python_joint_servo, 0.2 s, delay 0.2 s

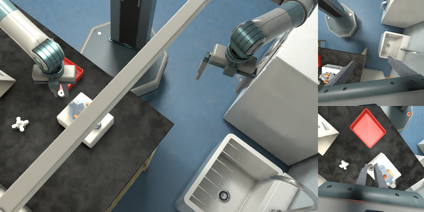R joints 90 15 -94 81 -89 86 -134, 663 -20 171, 0 0 -100, -35 94 0, 23. L joints 113 74 -95 107 -79 104 -146, 503 488 336, 1 0 -100, 0 100 0, 128. Torso joints 758. Camera 1070 331 1282, -40 0 -92, -30 94 13
right.servo_j([1.577, 0.259, -1.638, 1.420, -1.562, 1.500, -2.340])
right.gripper.move(0.023)
left.servo_j([1.969, 1.290, -1.660, 1.867, -1.382, 1.810, -2.546])
left.gripper.move(0.128)
torso.move(0.758)

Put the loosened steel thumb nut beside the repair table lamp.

right.servo_j([1.553, 0.346, -1.663, 1.487, -1.581, 1.473, -1.672])
right.gripper.move(0.013)
left.servo_j([1.967, 1.291, -1.661, 1.866, -1.384, 1.808, -2.548])
